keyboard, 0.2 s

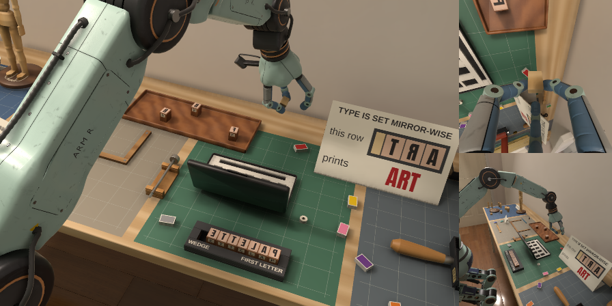R 175 562 860, 33 92 19, 75 -38 55, 34, tips 0 -20 147, 16 10 147, -31 18 147. Base. Camera 694, 5 64 76, 100 -7 0

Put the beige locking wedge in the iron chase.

> a20 r12 s33 i4 e15 j8 x15
